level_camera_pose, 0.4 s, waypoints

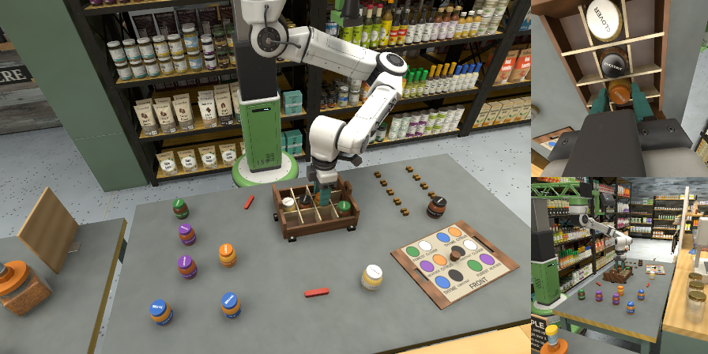R 128 620 609, 0 100 0, -17 0 99, 42. Base. Camera 689, -4 66 75, 100 7 0
R532655402500600500483500599042 B500500500

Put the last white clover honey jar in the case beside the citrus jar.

R533649400500600500483500599054
